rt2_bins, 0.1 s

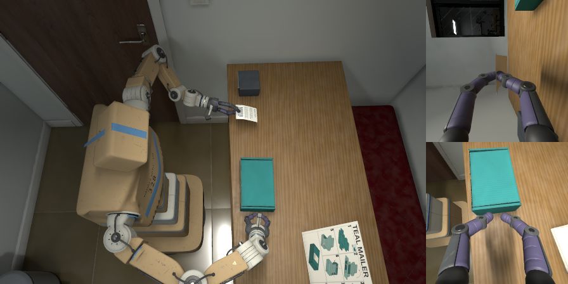R 528 -163 155, 14 63 -76, 98 -19 2, 13, tips 0 -15 146, 0 14 147. L 455 334 162, 96 -28 -8, -8 0 -100, 0, tips 0 4 145, 0 -6 146. Base. Camera 374 -397 1501, -2 39 -92, 100 0 -3

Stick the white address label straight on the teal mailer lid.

0 128 128 128 128 128 128 229 128 128 128 128 128 128 133 110 128 128 130 128 255 128 128 128 128 128 128 128 128 128
